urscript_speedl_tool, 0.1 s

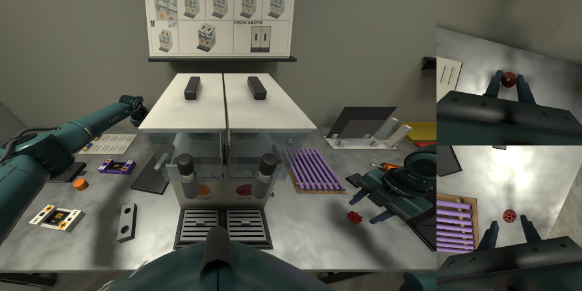R 427 424 195, 0 100 0, 35 0 -94, 48. L -319 422 608, 2 87 50, 100 -3 1, 32. Base. Head 0 41. Camera 465, 0 66 75, 100 0 0

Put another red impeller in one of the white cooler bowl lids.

speedl(in_tool([-0.005, 0.001, -0.071, 0.00, 0.00, 0.00]), a=5) # right
rq_move(145) # right
speedl(in_tool([0.038, 0.002, -0.065, 0.00, 0.00, 0.00]), a=5) # left
rq_move(254) # left
set_base([0.000, 0.000, 0.00])
set_head([0.00, 0.00])
